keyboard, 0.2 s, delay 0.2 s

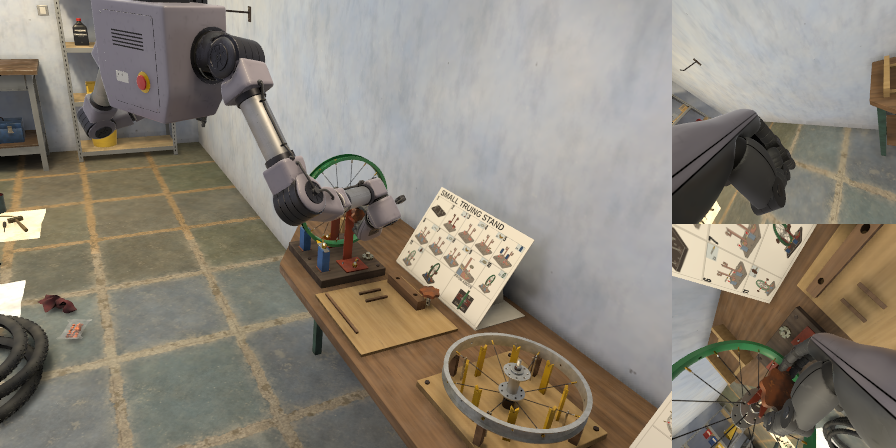R 116 647 1447, -43 1 90, 23 97 10, 57, tips 15 11 124, 24 83 126, 5 82 125, -12 43 55, -28 40 51. L -474 509 1906, 0 100 0, -28 0 -96, 0, tips 21 -44 81, 20 -47 125, 5 -44 74, -11 -40 66, -27 -38 60. Base. Camera 871, 3 42 90, 100 -6 0

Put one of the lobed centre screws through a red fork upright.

R> d4 s7 z4 thumb 0 2 0 index 0 -2 0 middle 0 -1 0 ring 0 -1 4 little 0 -1 3
